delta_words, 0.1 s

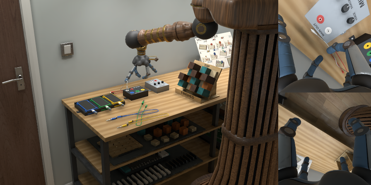R 885 655 2240, 0 100 0, -93 0 -38, 195, tips 0 -110 179, 109 0 179, 0 109 179, -109 0 179. L 10 868 2303, 0 100 0, 67 0 -74, 24, tips 0 22 163, 145 0 158, -1 -22 163, -146 0 158. Base. Camera 938, 0 39 92, 100 1 0

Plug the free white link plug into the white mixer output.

R right 0 tipaway 0t500500500i500500500m500500500r500500500 L left 3 down 5 near 4 close 1t500500500i500500500m501501500r500500500 B500500500
